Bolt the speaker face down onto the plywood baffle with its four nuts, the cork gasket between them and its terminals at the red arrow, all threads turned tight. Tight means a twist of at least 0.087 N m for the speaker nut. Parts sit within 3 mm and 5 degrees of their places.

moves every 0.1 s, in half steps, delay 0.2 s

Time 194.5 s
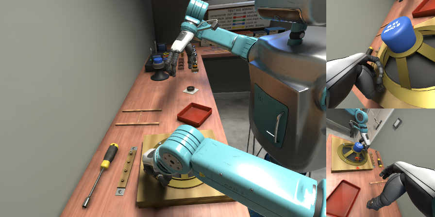C532 R514560418500600500423500436081t515499624i521594626m504595626e543539501 L488607329500600500572500431000t510463606i526445608m507456576e564560272

Lt509503500i493495501
Lt510502500i492497500
Li494500500
Lt503498499i498504499
Lt501495499i500507499
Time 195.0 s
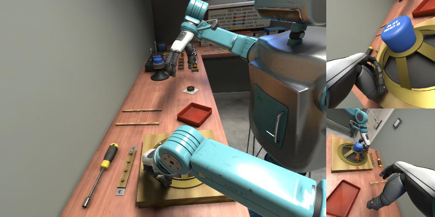C532 R514560418500600500423500436081t515499624i521594626m504595626e543539501 L488607329500600500572500430005t516467606i521438608m507456576e564560272

Lt500494499i501507499
Lt499496499
Lt498497500
Lt497497499i501504498
Lt497497499i502504499
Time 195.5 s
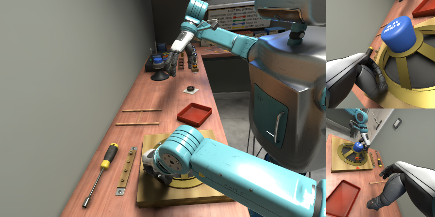C532 R514560418500600500423500436081t515499624i521594626m504595626e543539501 L488607329500600500572500430000t519464605i519443608m507456576e564560272

Lt496496499i503504499
Li503504499
Lt497495499i503505498
hold
hold
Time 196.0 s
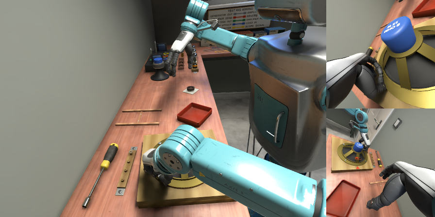C532 R514560418500600500423500436081t515499624i521594626m504595626e543539501 L488607329500600500572500430000t514463606i522444608m507456576e564560272

Lt496502500i502498500
Lt495503500i504496500
Lt497503500i503495500
Lt502503500i499495501
Lt507503500i494495501
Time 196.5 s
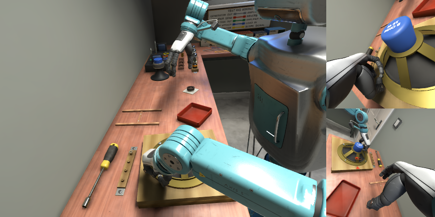C532 R514560418500600500423500436081t515499624i521594626m504595626e543539501 L488607329500600500572500431000t509463606i526444607m507456576e564560272

Lt510503500i491496501
Lt508502500i493499500
Lt505499499i497502499
Lt502497500i500506499
Lt500494499i500507499
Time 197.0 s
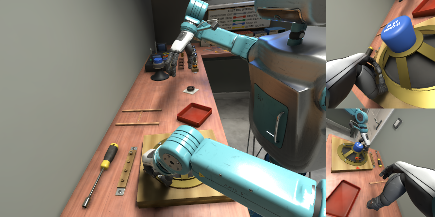C532 R514560418500600500423500436081t515499624i521594626m504595626e543539501 L488607329500600500572500430005t517467606i519438608m507456576e564560272

Lt499495499
Lt498497499
Lt498497499i502504498
Lt497497499
Lt497497499i503504498
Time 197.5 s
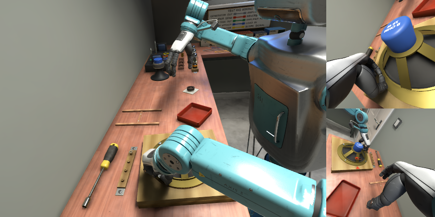C532 R514560418500600500423500436081t515499624i521594626m504595626e543539501 L488607329500600500572500430000t518464606i518443608m507456576e564560272

Lt497496499i503504499
Lt497496499i503505499
Lt497495499
hold
Lt497500500i502499500
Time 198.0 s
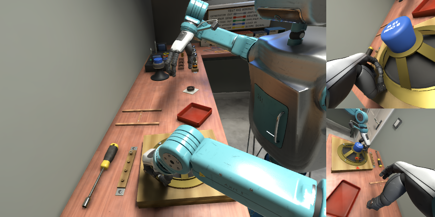C532 R514560418500600500423500436081t515499624i521594626m504595626e543539501 L488607329500600500572500430000t514463606i523444608m507456576e564560272

Lt496503500i504497500
Lt496504500i504496500
Lt500504500i501495500
Lt506503500i496495500
Lt510503500i492495500
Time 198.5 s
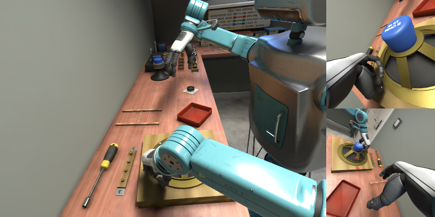C532 R514560418500600500423500436081t515499624i521594626m504595626e543539501 L488607329500600500572500431000t508464606i527444607m507456576e564560272

Lt509502500i491497500
Lt506500500i495501500
Lt502497500i498505500
Lt500495499i500507499
Lt499495499i501507499
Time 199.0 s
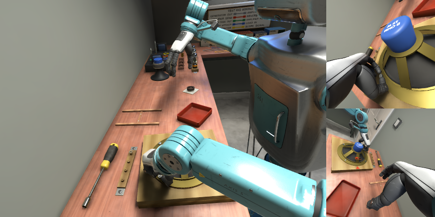C532 R514560418500600500423500436081t515499624i521594626m504595626e543539501 L488607329500600500572500430005t519467606i518438608m507456576e564560272

hold
Lt498497499
Lt498497499i502504498
Lt497496499i503504498
Lt496496499i503504498
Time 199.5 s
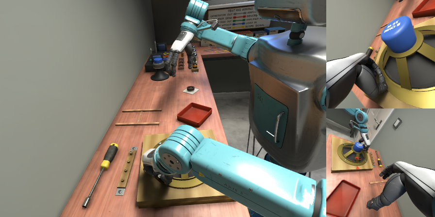C532 R514560418500600500423500436081t515499624i521594626m504595626e543539501 L488607329500600500572500430000t518464606i518443608m507456576e564560272

Li503505498
Lt497495498
hold
Lt498500500i502500500
Lt496502500i503498500
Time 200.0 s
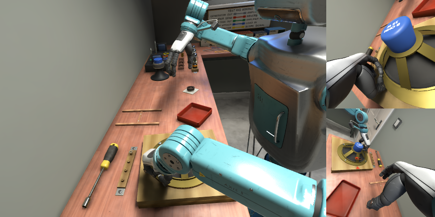C532 R514560418500600500423500436081t515499624i521594626m504595626e543539501 L488607329500600500572500430000t513462606i524445608m507456576e564560272

Lt495503500i504496500
Lt498503500i502496500
Lt504503500i498495500
Lt508503500i493495501
Lt510503500i491496501
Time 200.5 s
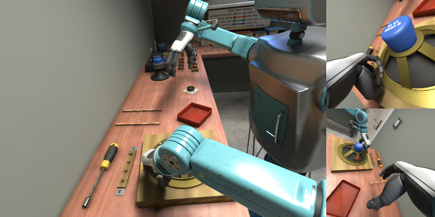C532 R514560417500600500423500436081t515499624i521594626m504595626e543539501 L488607329500600500572500431000t507464605i527443607m507456576e564560272

Lt507501500i493499500
Lt504499500i497503499
Lt501496500i500507499
Lt500494499i501508499
Lt499495499
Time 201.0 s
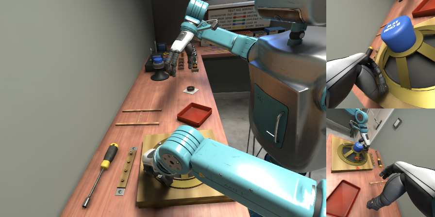C532 R514560418500600500423500436081t515499624i521594626m504595626e543539501 L488607329500600500572500430005t519467605i518438608m507456576e564560272

hold
Lt498497498i502504498
Lt497496498
Lt496496498i503504498
Lt496495499i503505499
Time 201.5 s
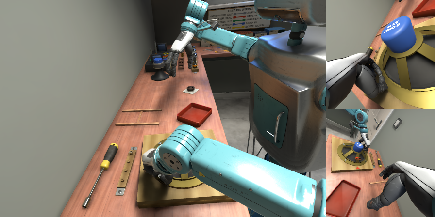C532 R514560418500600500423500436081t515499624i521594626m504595626e543539501 L488607329500600500572500430000t518464606i519443608m507456576e564560272

Lt497495499
Lt498495499i502505498
hold
Lt497501500i503499500
Lt496503500i504496500
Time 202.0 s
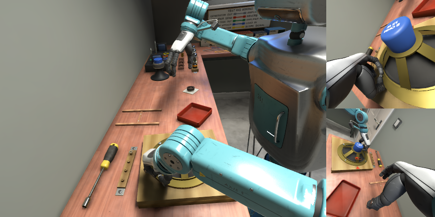C532 R514560418500600500423500436081t515499624i521594626m504595626e543539501 L488607329500600500572500430000t512462606i525446608m507456576e564560272

Li503495500
Lt501503500i500495501
Lt506503500i495495501
Lt509503500i491495501
Lt509502500i492498500
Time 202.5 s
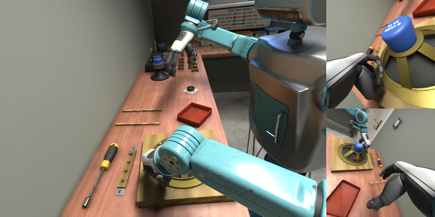C532 R514560418500600500423500436081t515499624i521594626m504595626e543539501 L488607329500600500572500431001t509465606i527441607m507456576e564560272

Lt505500499i495501499
Lt502497499i499505499
Lt500495499i501507499
Lt499495499i501506499
hold
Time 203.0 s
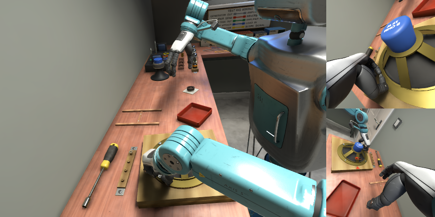C532 R514560418500600500423500436081t515499624i521594626m504595626e543539501 L488607329500600500572500430002t519466605i518441607m507456576e564560272

Lt498497499
Lt497496499i502504498
Lt497496499i503504498
Lt497496499i503505499
Lt497496499i503505499
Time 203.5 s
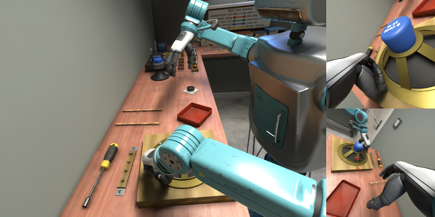C532 R514560418500600500423500436081t515499624i521594626m504595626e543539501 L488607329500600500572500430000t516464606i520443608m507456576e564560272

Lt497495499
Li501504498
Lt497500500i502500500
Lt496502500i504497500
Lt496503500i504496500
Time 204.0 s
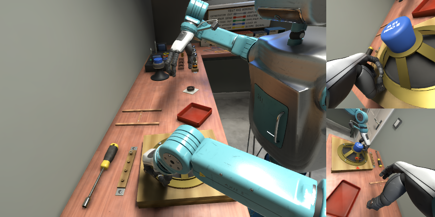C532 R514560418500600500423500436081t515499624i521594626m504595626e543539501 L488607329500600500572500430000t511462606i525446608m507456576e564560272

Lt499503500i501495500
Lt504503500i496495501
Lt509503500i493495501
Lt510503500i492497500
Lt507501500i495500500
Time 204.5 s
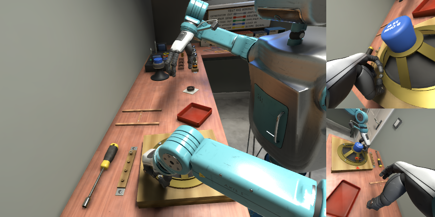C532 R514560418500600500423500436081t515499624i521594626m504595626e543539501 L488607329500600500572500430003t511466606i525440608m507456576e564560272

Lt503498499i498504499
Lt501495499i500507499
Lt500494499i500507499
Lt498496499
Li501504498
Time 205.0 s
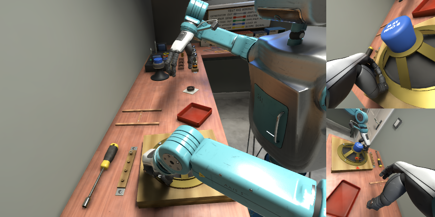C532 R514560418500600500423500436081t515499624i521594626m504595626e543539501 L488607329500600500572500430001t519465605i519442607m507456576e564560272

Lt497497499i502504498
Lt497496499i503504498
Lt497496499
Lt497496499i503505499
Lt497495499
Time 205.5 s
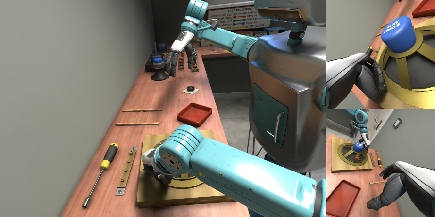C532 R514560418500600500423500436081t515499624i521594626m504595626e543539501 L488607329500600500572500430000t516464606i521443608m507456576e564560272

hold
Li500504498
Lt496501500i503499500
Lt495503500i504496500
Lt497503500
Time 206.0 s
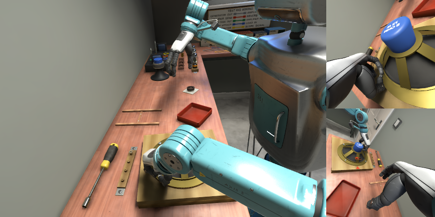C532 R514560418500600500423500436081t515499624i521594626m504595626e543539501 L488607329500600500572500430000t512462606i525446608m507456576e564560272

Lt502503500i499495500
Lt507503499i494495500
Lt510503499i491495500
Lt508502500i493498500
Lt505499500i497502500
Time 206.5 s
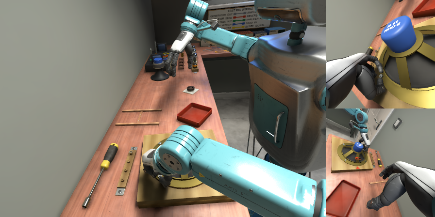C532 R514560418500600500423500436081t515499624i521594626m504595626e543539501 L488607329500600500572500430004t513466605i523439608m507456576e564560272

Lt502497500i500506500
Lt500494499i501508499
Lt499495499
Lt498497499
Li501504498
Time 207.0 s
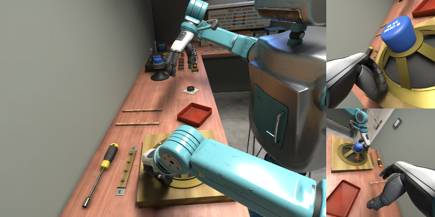C532 R514560418500600500423500436081t515499624i521594626m504595626e543539501 L488607329500600500572500430001t519465606i519443608m507456576e564560272

Lt497496499i502504498
Lt497496499i503504498
Lt496495499i503505498
Lt497495499
Lt497495499i501505498
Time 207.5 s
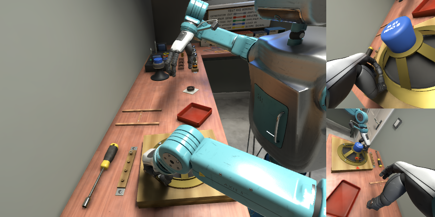C532 R514560418500600500423500436081t515499624i521594626m504595626e543539501 L488607329500600500572500430000t515463606i522443608m507456576e564560272

Li501505498
Lt497500500i503501500
Lt496503500i504498500
Lt496503500i503496500
Lt500503500i500495500
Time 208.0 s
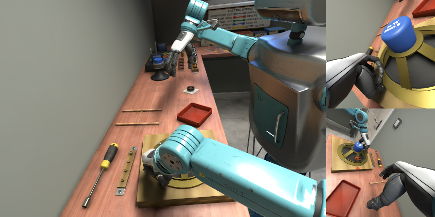C532 R514560418500600500423500436081t515499624i521594626m504595626e543539501 L488607329500600500572500431000t511462606i526445608m507456576e564560272

Lt505503499i496494500
Lt509503499i492495500
Lt509502500i492497501
Lt506500500i495501500
Lt502497500i498505500
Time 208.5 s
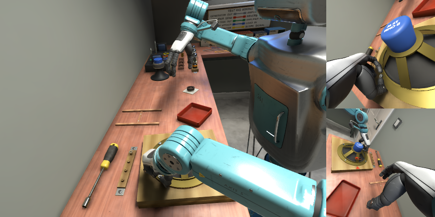C532 R514560418500600500423500436081t515499624i521594626m504595626e543539501 L488607329500600500572500430005t515467605i522438607m507456576e564560272

Lt500495499i500507499
Lt499495499i501507499
hold
Li501504498
Lt498496499i502504498
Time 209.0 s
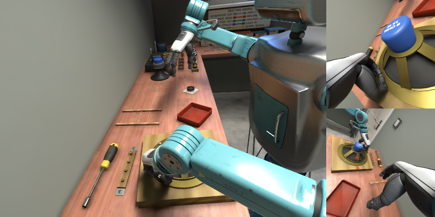C532 R514560418500600500423500436081t515499624i521594626m504595626e543539501 L488607329500600500572500430000t518465606i518443608m507456576e564560272

Lt497496499i503504498
Lt496496499
Lt497495499i503505498
Lt497495499i502505498
hold
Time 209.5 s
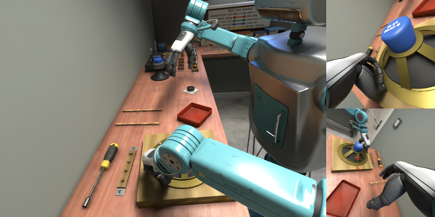C532 R514560418500600500423500436081t515499624i521594626m504595626e543539501 L488607329500600500572500430000t514463606i522443608m507456576e564560272

Lt497499500i502501500
Lt496502500i503499500
Lt496503500i504497500
Lt498503500i502496500
Lt503503499i497495500
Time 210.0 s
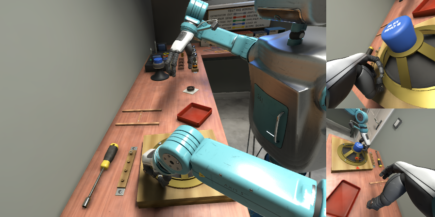C532 R514560418500600500423500436081t515499624i521594626m504595626e543539501 L488607329500600500572500431000t509463606i526445608m507456576e564560272

Lt508503499i493494500
Lt510503499i491496500
Lt508501500i494499500
Lt504498500i498503500
Lt501496500i500506500
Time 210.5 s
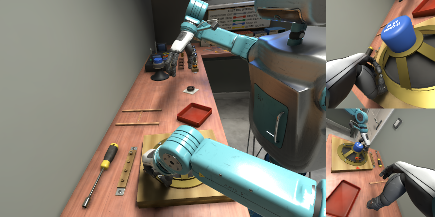C532 R514560418500600500423500436081t515499624i521594626m504595626e543539501 L488607329500600500572500430005t517467605i520438607m507456576e564560272

Lt500494499i501507499
Lt499496499
Lt498497499
Lt497497499i501504498
Lt497496499i502504498
Lt497496499i503505498
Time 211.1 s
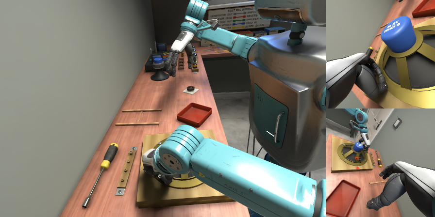C532 R514560418500600500423500436081t515499624i521594626m504595626e543539501 L488607329500600500572500430000t519464606i519442608m507456576e564560272

Lt497495499i503505498
Lt497495499i502505498
Lt497495499i501505498
hold
Lt496501500i502500500
